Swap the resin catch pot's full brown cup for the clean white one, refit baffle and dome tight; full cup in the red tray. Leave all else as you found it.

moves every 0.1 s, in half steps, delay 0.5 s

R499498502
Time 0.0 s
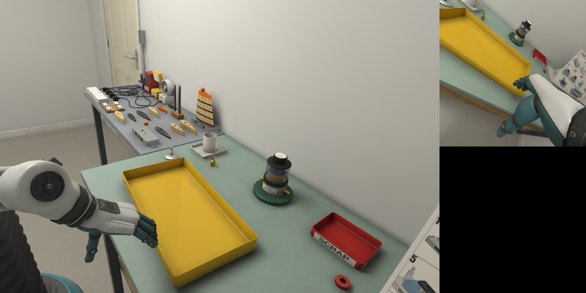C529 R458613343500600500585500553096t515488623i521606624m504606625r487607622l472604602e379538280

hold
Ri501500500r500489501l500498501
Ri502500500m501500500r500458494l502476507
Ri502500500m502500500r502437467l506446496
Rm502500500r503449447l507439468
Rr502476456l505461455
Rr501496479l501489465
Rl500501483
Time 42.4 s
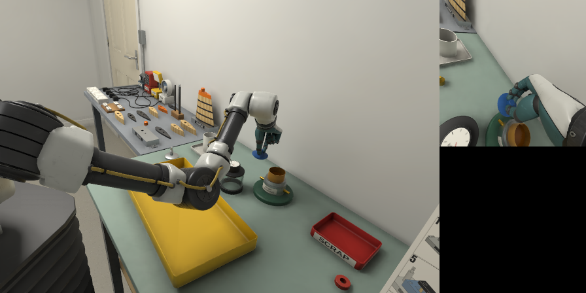C529 R544609451500600500546500589009t516533624i523557625m507558625r490540560l479540554e491593369

R496532499t501509497i499495498r499501499
R497520497r499501499
Rt501510497r499502499
hold
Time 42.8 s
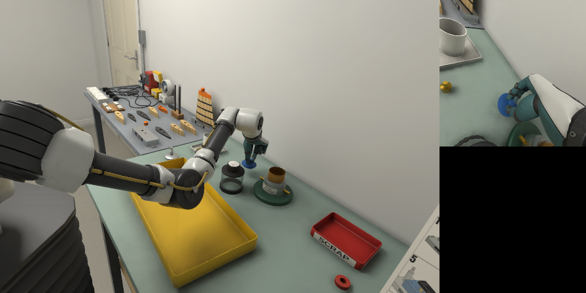C529 R538626460500600500546500589009t515534624i523556625m506558625r490541557l478541552e482599376

Rt501511497r500501500
hold
Rt501508498i500497499m500497499
Rt500503500i500499500m500499500
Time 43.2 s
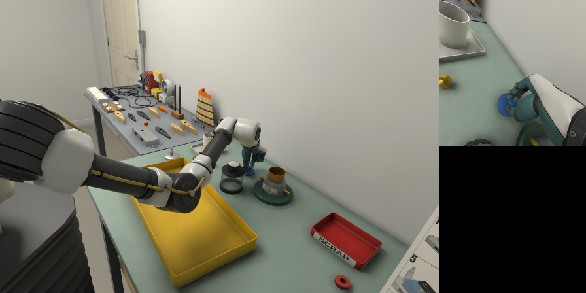C529 R537633460500600500546500589008t515533624i523556625m506557625r490542556l478542551e480601375

R498496499t500499500i500501500m500501500
Rt500497500i500503500m500503500
R496492499500502500500t500500499i499500500m500500499
R496478499500504500500t500499500i500502500m500502500
R497458497500508500500t500492500i500510500m500509500r500499501l500499501
R500432494500516500500t500480500i500521500m500520500r500498504l500498503
R505418487500522500500t500477500i500525500m500524500r500497506l501498506
R513422475500530500500i500519500m500519500r500499504l501499503
R521432465500536500500l501498503
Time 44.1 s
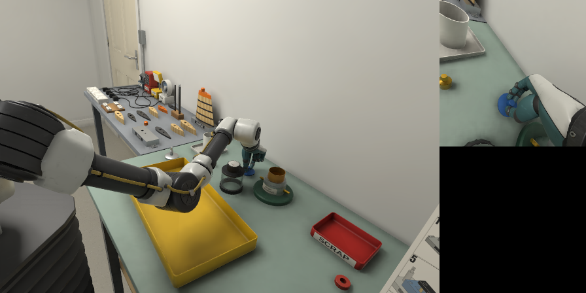C529 R537633460500600500546500589013t515531624i523558625m506559625r490543556l478542551e480601375

R526448456500538500500r500500502l501499503
R527458452500536500500l500499504
R528468450498536499500r500500502l500500502
R530472449498538499500r500500502l500500501
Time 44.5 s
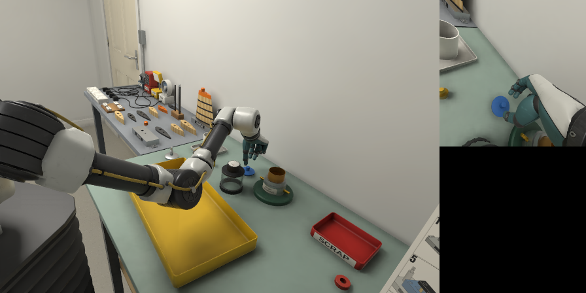C529 R538621459500600500556500583047t515515624i523577625m506577625r490541560l478540554e481599377

R530478449500538500500r500500502
R531480447500538500500r500500502
R531482447500538500500
R529486449500538500500
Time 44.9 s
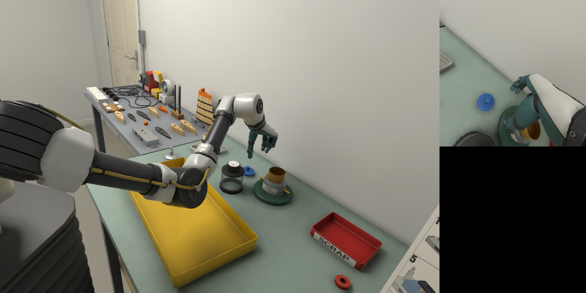C529 R544610451500600501576500565065t515507624i523586625m506587625r490541563l479539558e484597375

R524500455498536499500
R518512466498532499500
R509520480500526500500
R503520492500518500500
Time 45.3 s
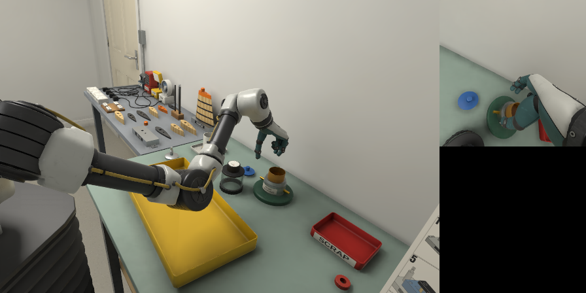C529 R551606440500600500591500542065t515506624i523586625m506587625r490540565l478539559e488596371

R499512497
hold
hold
hold
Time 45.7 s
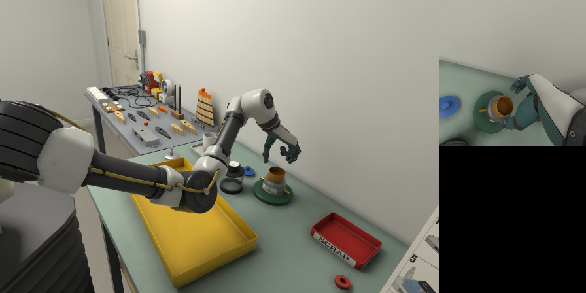C529 R557606431500600500599500517065t515506624i523586625m506587625r490541566l478539559e490595369

R496514499
R496530499500502500500
R496538501
R496534499t500506500i500495500m500495500
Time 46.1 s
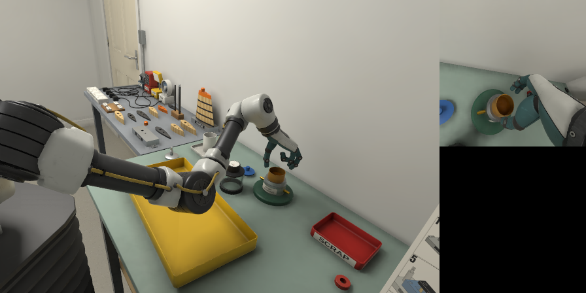C529 R558610430500600500600500509065t515507624i523586625m506587625r490541566l478539559e489596369

R498520499
R499506497i500495500
Rt500504500i500495500m500495500
R496496499t500504500i500495500
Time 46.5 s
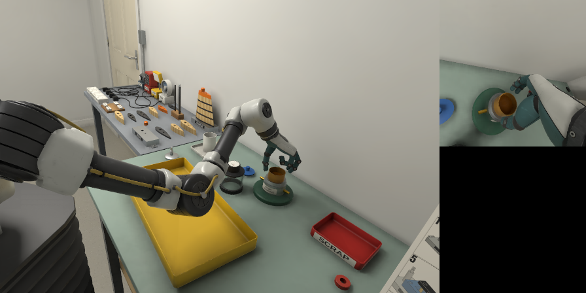C529 R557614430500600500600500508065t515507624i523586625m506587625r490541566l478539559e488597368

Rt500504500i500495500m500496500
Rt500501500i500499500m501500500
Rt500505500i500498500m500498500r500500499
R497494497t501510499i500496499m500496499r500500497l501501498
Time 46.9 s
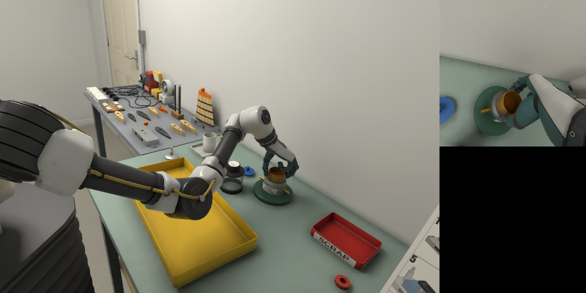C529 R557619430500600500600500508055t515512624i523581625m506582625r490541566l478539559e487599368

R497478497t501512499i499494499m500495499
R499458497500502500500m500495499r500500497l501501497
R498428499501506498500t501512499i499493500m500494499r500500497
R499412497501506498500l500500498
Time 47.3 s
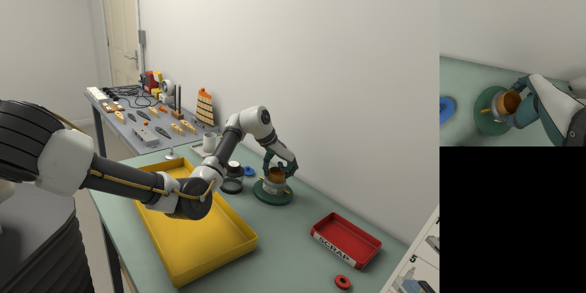C529 R557619431500600500600500508052t515513624i524580625m506580625r490541566l478539559e487599368

R508414484500508500500r500500497l500500498
R523432466500508500500
R542452440500510500500r500501497l500501498
R557464422500512500500
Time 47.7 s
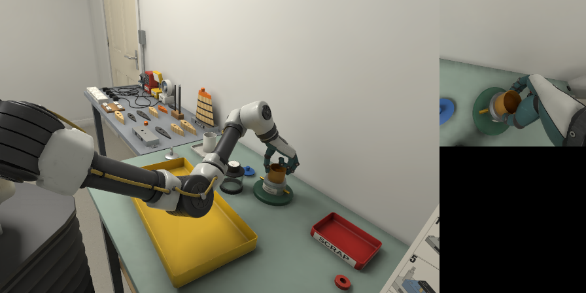C529 R557614430500600500600500507050t515514624i523579625m506579625r490541562l479540557e488598368

R564470414500512500500r500501498l500501498
R565470410500512500500
R564470412500512500500r500501498l500501498
R564470412500514500500
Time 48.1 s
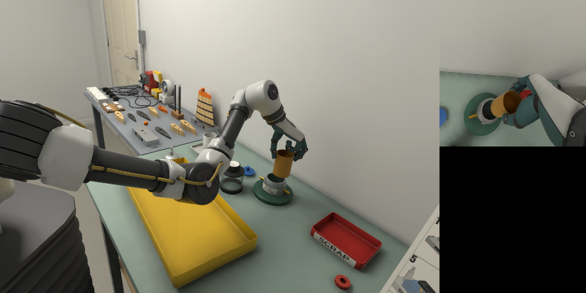C529 R561598426500600500600500502050t515514625i523579626m506579625r490541559l479540554e491591372

R562472414501514498500
R562476414501512498500
R559498417498512499500
R554524425500512500500
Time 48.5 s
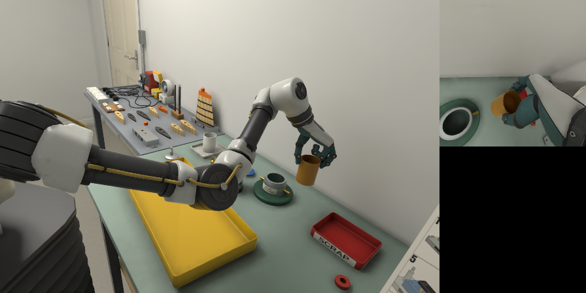C529 R575593408500600500600500493050t515514625i523579626m506579625r490542557l478541552e500584360

R541560442501510498500
R528584457499508497500
R514600473498508499500
R505598487
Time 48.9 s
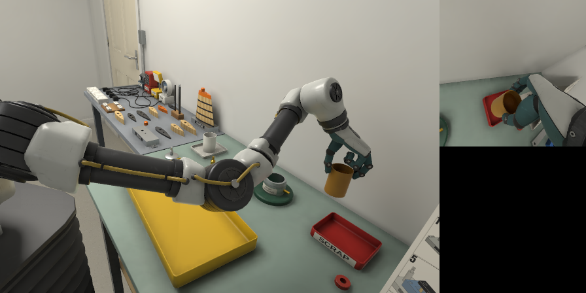C529 R590589390500600500599500483050t515514625i523579626m506579625r490542556l478542551e506576351

R498586495501504498500
R495562496
R495536496
R494518498
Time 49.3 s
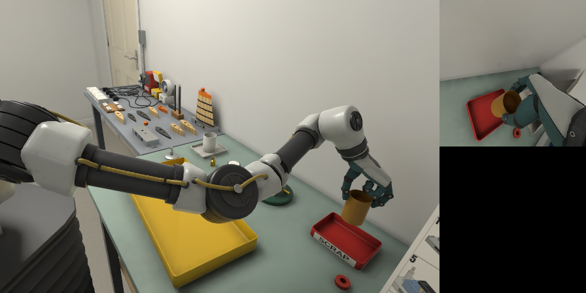C529 R599604379500600500597500476050t515514625i523579626m506579625r490542556l478542551e507575344

R494504498
hold
R496500499
hold
